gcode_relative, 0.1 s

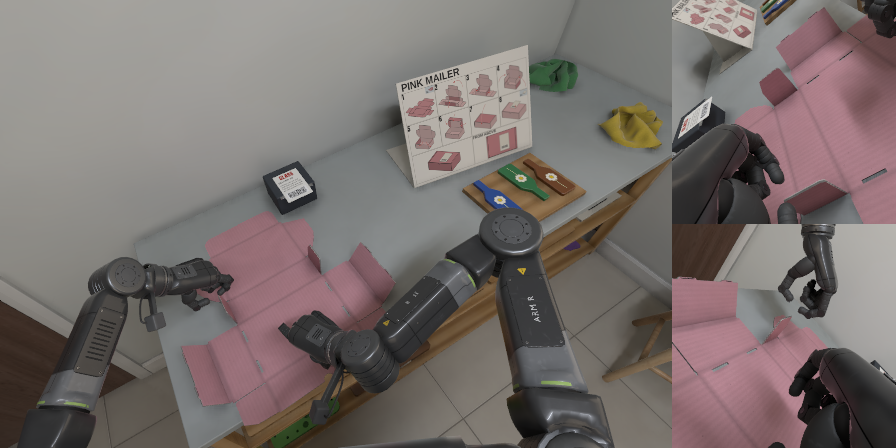R 445 -38 830, 23 8 -97, 89 39 24, 29, tips 16 17 107, 16 77 107, 6 44 74, -10 40 66, -21 39 59. L 650 82 842, 2 -4 -100, -12 99 -4, 10, tips 17 -29 105, 18 -63 106, 6 -43 73, -10 -40 65, -21 -39 59. Base. Camera 164 -11 1561, 56 -26 -78, -51 -86 -8

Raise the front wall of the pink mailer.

T1 G91 G1 X-7.4 Y2.9 Z-6.2 A0.7 B-1.8 C-3.6 S29.0
T2 G91 G1 X1.9 Y-0.3 Z-1.3 A0.4 B0.3 C0.3 S11.4
T2 M100 (index) -0.4 -2.4 1.3
